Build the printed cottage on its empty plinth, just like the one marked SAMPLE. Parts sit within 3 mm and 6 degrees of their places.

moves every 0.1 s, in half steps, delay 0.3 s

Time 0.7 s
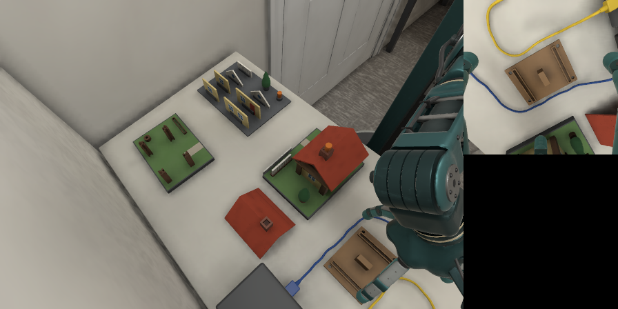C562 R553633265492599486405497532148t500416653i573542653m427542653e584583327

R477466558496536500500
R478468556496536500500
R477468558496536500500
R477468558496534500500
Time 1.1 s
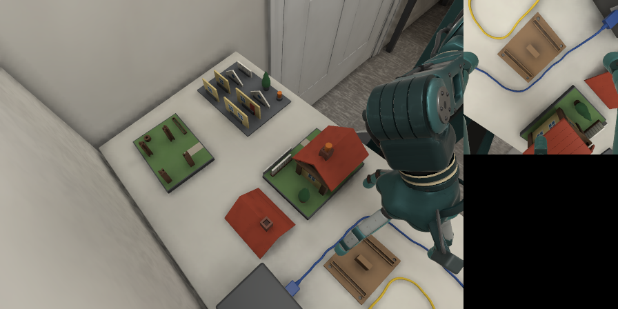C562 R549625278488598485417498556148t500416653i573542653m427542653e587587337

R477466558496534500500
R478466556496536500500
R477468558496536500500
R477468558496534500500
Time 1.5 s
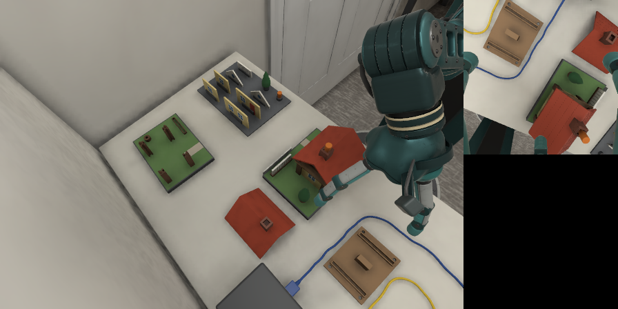C562 R543616292484597484437502578148t500416653i573542653m427542653e591590346

R478468556496534498500
R476470555498534499500
R481484544501528498500
R489504528503518495500
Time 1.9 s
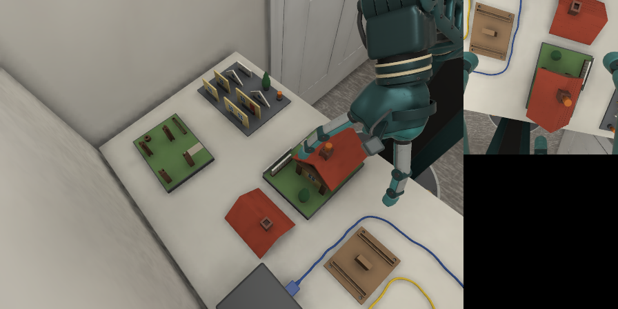C562 R538609305480597485460506592148t500416653i573542653m427542653e593591350

R494512513503510493500
hold
hold
hold
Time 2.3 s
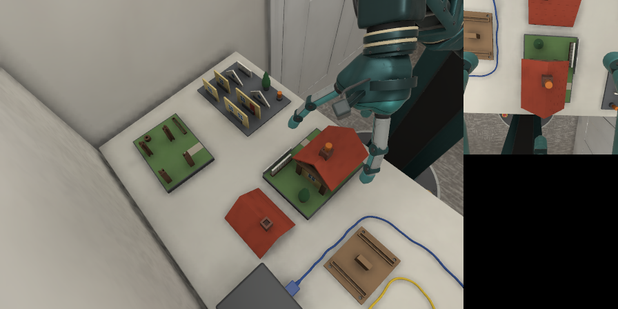C562 R535608312482598489475506597148t500416653i573542653m427542653e593591352

B501500499
B509500495
B522500488
B536499481
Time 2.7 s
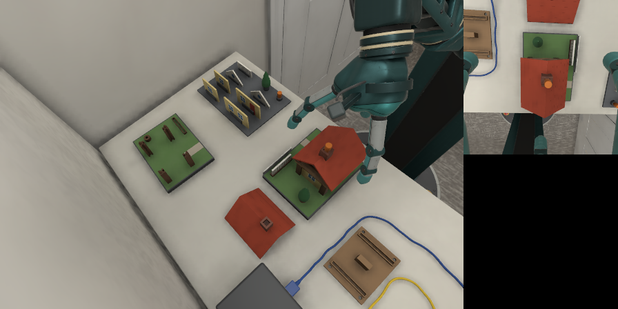C562 R535608312482598490475506597148t500416653i573542653m427542653e592591352

B548499474
R490506493 B555499471
B558498470
B557498469
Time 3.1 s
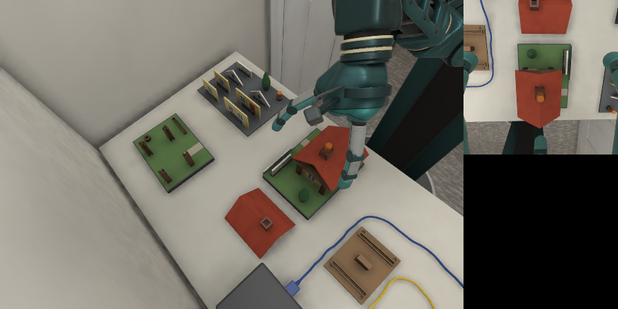C562 R522608307481598490480506598148t500416653i573542653m427542653e581591344

B552499473
B542499479
B530499484
B516500492
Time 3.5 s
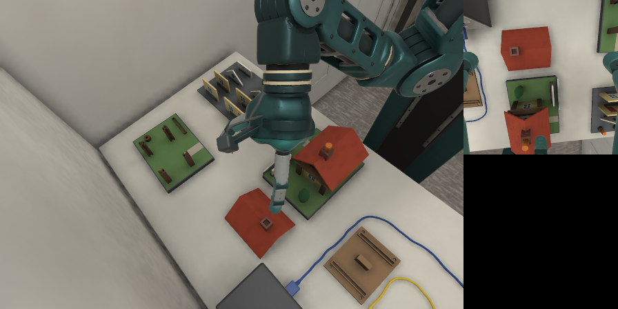C562 R497609300481598492489506599148t500416653i573542653m427542653e560591331

hold
hold
hold
hold
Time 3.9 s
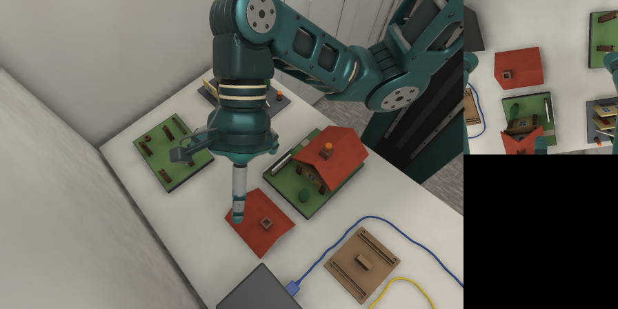C562 R488609298481598493492505600148t500416653i573542653m427542653e553591327

hold
hold
hold
hold
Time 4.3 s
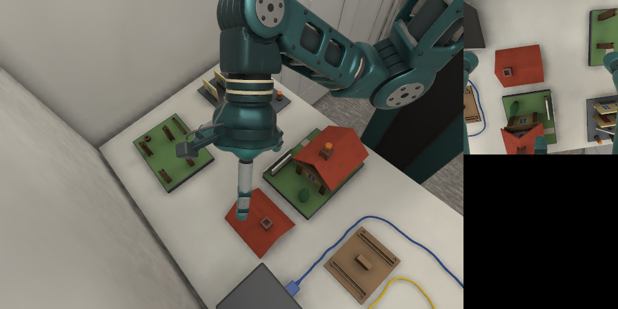C562 R490608298481598493492506600148t500416653i573542653m427542653e553591327

hold
R501498504500502500500
R503496519497510503500t500506500i495497500m505497500
R508494539494518507500t500512500i490494500m510494500
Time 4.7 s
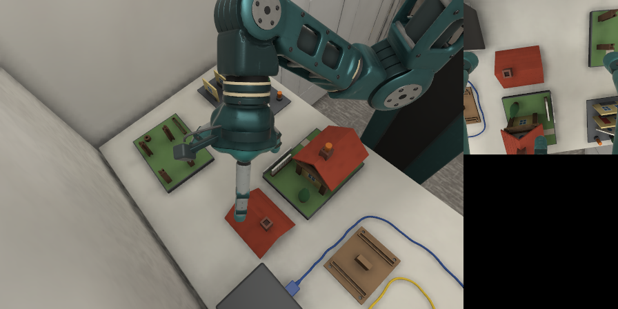C562 R490608298481598493492506600148t500416653i573542653m427542653e553591327

R512504561494528507500i490494500m510494500
R515518576495534503500t500509500i491495500m509495500
R517526581496538499500t500506500i491495500m509495500
R515528581496538499500t500505500i491495500m509495500
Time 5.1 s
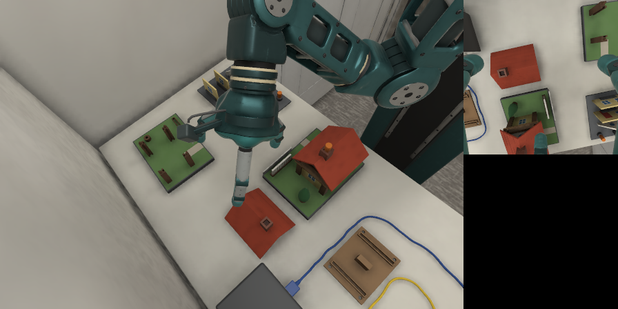C562 R491608306476597492505509599131t500426653i564537653m436537653e560592330

R512530580496538499500t500505500i491495500m509495500
R512530580497538497500t500507500i491495500m509495500
R514530580499538498500t500508500i490494500m510494500
R515530581499538498500t500508500i490494500m510494500
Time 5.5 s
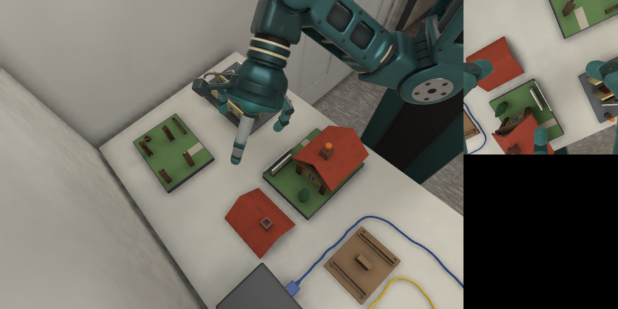C562 R494614325475597495533513593111t500433653i554531653m446531653e570593330

R515530581497538497500t500508500i490494500m510494500
R514530580496538499500t500508500i490494500m510494500
R514530580496536499500t500508500i490494500m510494500
R514528580499536498500t500508500i489494500m511494500
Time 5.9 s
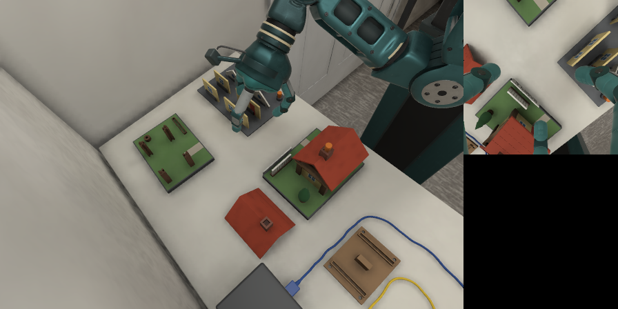C562 R497621342476597499559515579087t500443653i543525653m457525653e575593328

R513528582499538498500t500511500i489494500m511494500
R514530580497538497500t500512500i495497500m505497500
R514530580497538497500t500512500i495497500m505497500
R513530582497538497500t500513500
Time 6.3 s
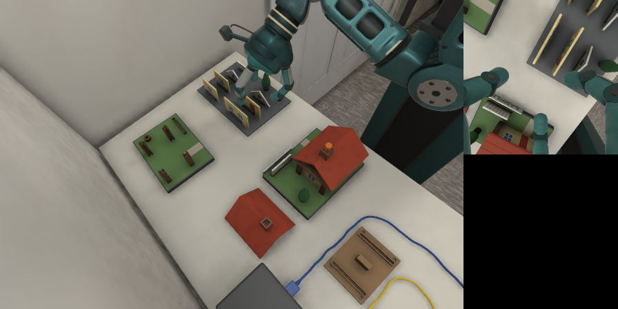C562 R500627360477597502579517559062t500453653i531518653m469518653e574593327

R514532580497536497500t500504499i493496498m507496498
R513536576499534498500t500511496i484491493m516491493
R510538556498526499500t500502499i499499499m501499499
R507538535500518500500t500509498i494496498m506497498
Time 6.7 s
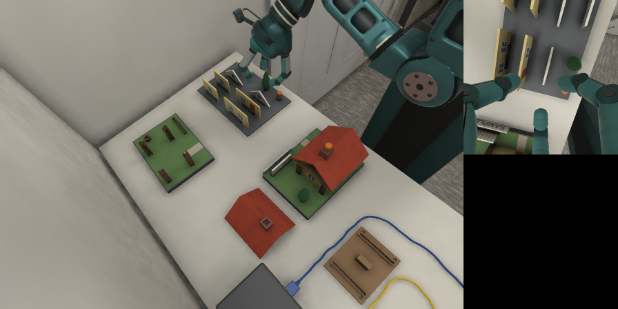C562 R504634378480598504592517534044t500468653i525515653m475515653e571593330

R502526515t500499502i508505503m492505503
R501510504
R500500500500500500500
Rm497502501
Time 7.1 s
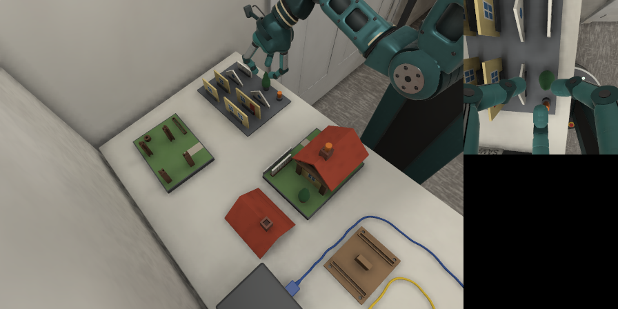C562 R505641387482598506596517520029t500474651i519511650m481511650e569593332

hold
hold
hold
Re500510500
Re499522502
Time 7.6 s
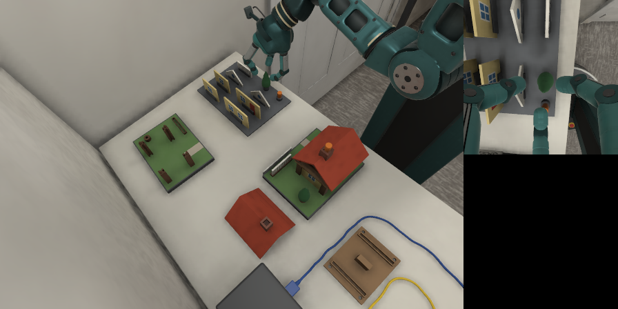C562 R505642387482598506596517520041t500471652i525514652m475514652e569593332

R500498500e497530503
Re497530503
R500500500e497528503
Re497522503
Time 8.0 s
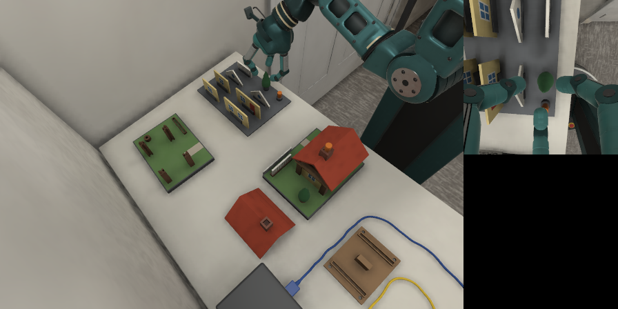C562 R505642387482598506596517520041t500471652i525514652m475514652e569597333

hold
hold
hold
hold
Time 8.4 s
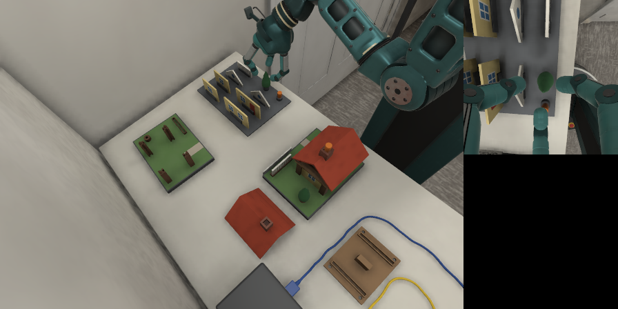C562 R505642387482598506596517520041t500471652i525514652m475514652e569601333

hold
R499520502
R501538502500502500500
R502546501
R502546501
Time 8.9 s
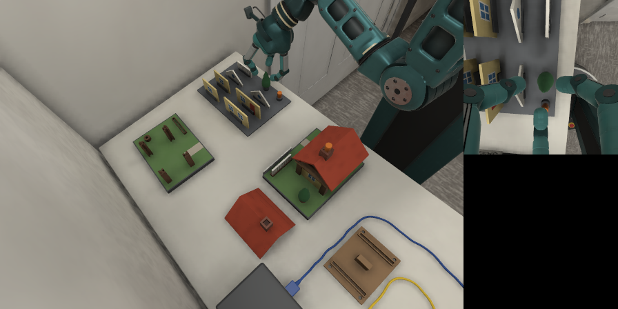C562 R505643387482598506596517520041t500471652i525514652m475514652e569601333

R502536501
R500524500
R500514500
R500504500
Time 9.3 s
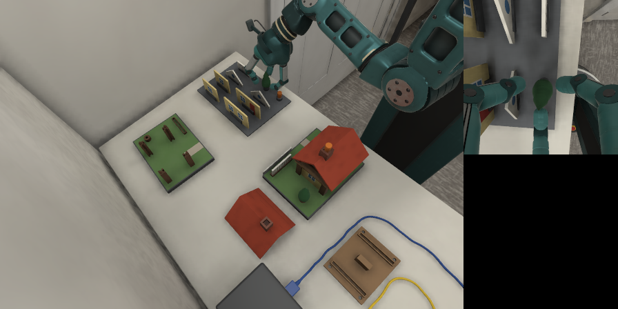C562 R505652388482598506597517519041t500471652i525514652m475514652e569601332

hold
Rt500503500i499499501m501500501
Rt500505500i497498501m503498501
hold
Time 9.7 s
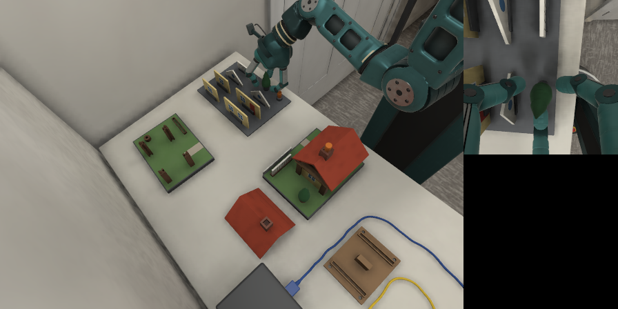C562 R505654388482598506597517519040t500471652i525514652m476514652e569601333

Rt500505500i495497500m503498500
Rt500505500i495497500m504498500
Rt500505500i495497500m504498500
Rt500505500i495497500m504498500
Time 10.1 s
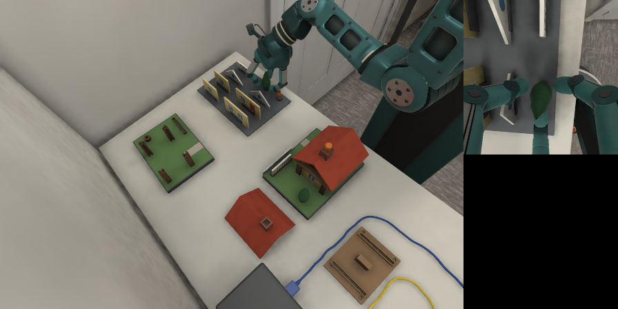C562 R505654388482598506597517519032t500476652i522513653m480512652e569601333

Rt500505500i495497499m504498500
R500498500t500501500i497499499m501499500
R500490500t500504498i493496497m505497498
R500480500t500507496i489494494m510494495
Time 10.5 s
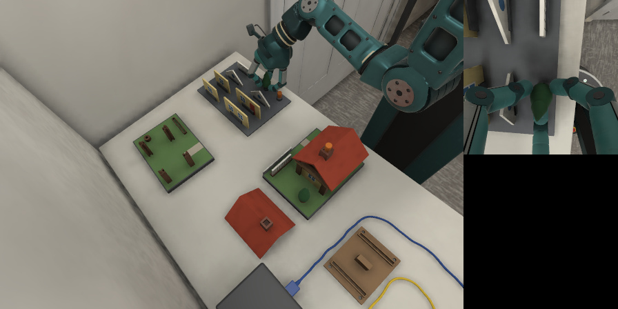C562 R505654388482598506597517519023t500481653i518510653m483510653e569601332

R500478500t500509495i488493493m511493493
R500484500i488493494m511494494
R500490500
Rt500508497
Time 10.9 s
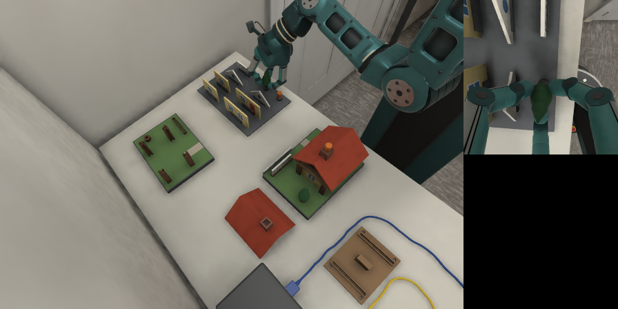C562 R505651388482598506597517519021t500482652i517510653m484509652e569601332

hold
Rt500505498i492495496m507496497
hold
R500498500e500508500
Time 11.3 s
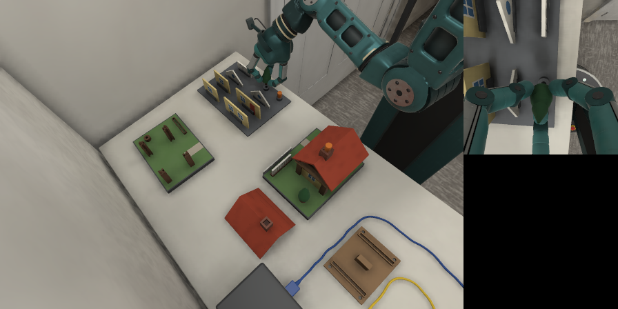C562 R505649388482598506597517519021t500482652i517510652m484509652e569601332

Re499518502
Re497526503
Re497530503
Re497532505
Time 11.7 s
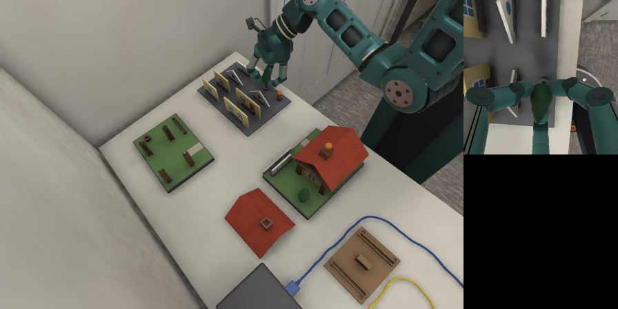C562 R506649388482598506597517520021t500482652i517510652m484509652e569603333

R500500500e497530505
Re497526505
hold
hold
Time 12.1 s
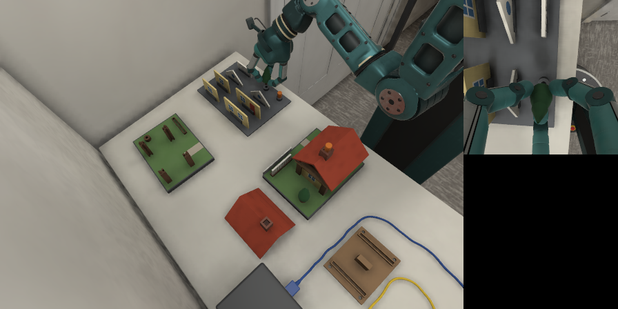C562 R506649388482598506597517519021t500482652i517510652m484509652e568610333

hold
hold
hold
R484474500
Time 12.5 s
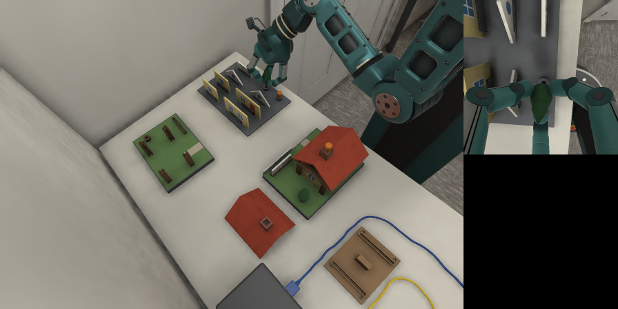C562 R506649388482598506597517520021t500482652i517510653m484509652e568611334

R464448496
R437448487
R415462477
R403472468
R402478463
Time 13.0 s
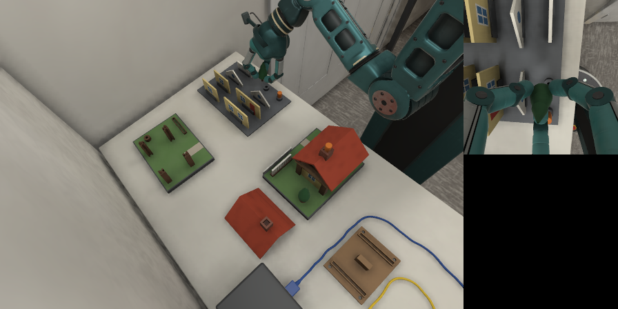C562 R500642387482598506597517519021t500482652i517510653m484509652e564611338

R403484459t500507497i490494495m509495495
R403488459i489494495m510494495
R404490457t500508497
R404494456498500499500
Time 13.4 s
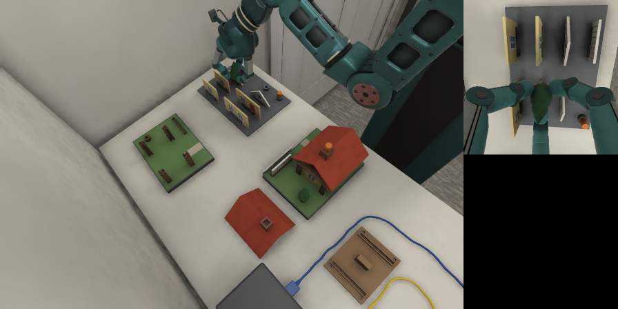C562 R479637380482598506597516519021t500482652i517510653m484509652e553608343

R405500454
R405502454500498500500m510494495
R406504450500498500500
R408508450501500498500
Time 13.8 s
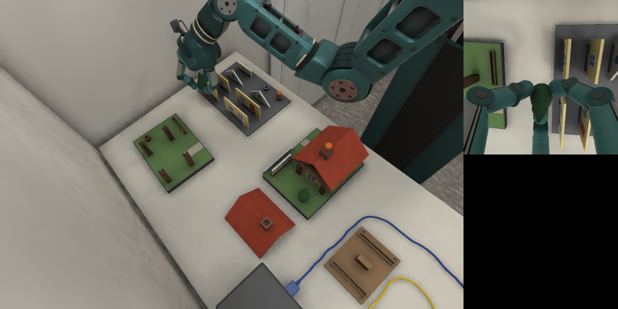C562 R458635370483598505597515519021t500482652i517510653m484509652e539604344

R410516449501500498500
R413522447499500498500
R419530447499500498500
R432536453501500498500
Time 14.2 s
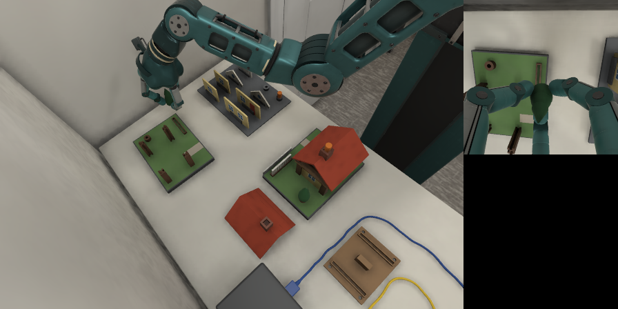C562 R437637359485599505597513520021t500482652i517510653m484509652e523596342

R458538470
R483536487
R499524498
R501510502
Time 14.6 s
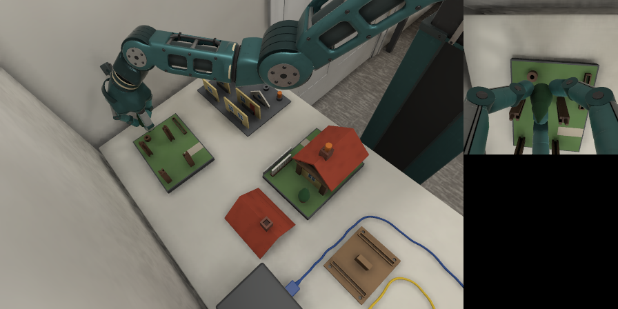C562 R421643348488599505597510520021t500482652i517510653m484509652e509585339

hold
hold
R500502500
hold
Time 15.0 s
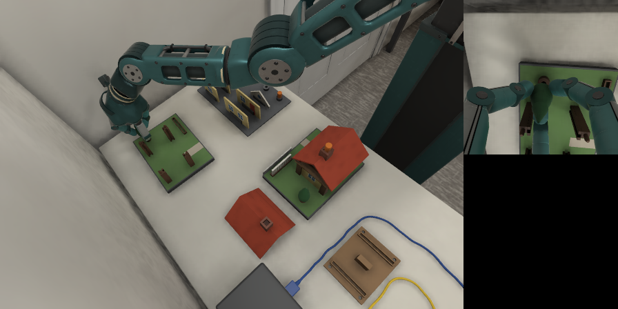C562 R420648348488599505597511520021t500482652i517510653m484509652e509584339

hold
hold
R502504501
R502506501
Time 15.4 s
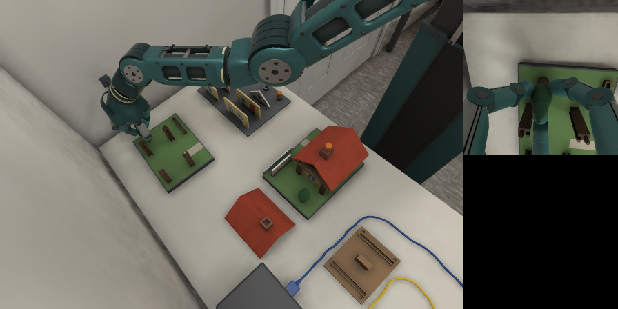C562 R420648348488599505597511520021t500482652i517510653m484509652e509584339

R502506501
R500504500
R500504500
R498502501
hold
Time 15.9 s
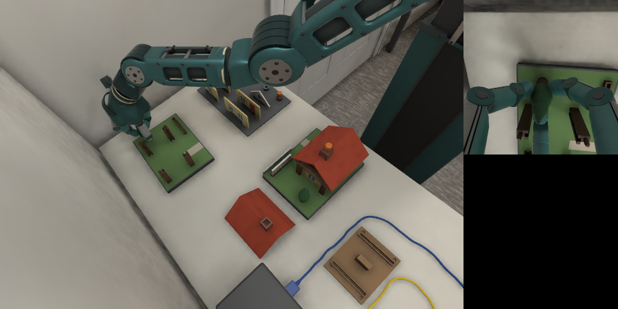C562 R420649348488599505597511520021t500482652i517510653m484509652e509585339

R501500498
hold
R502502499
R502504501
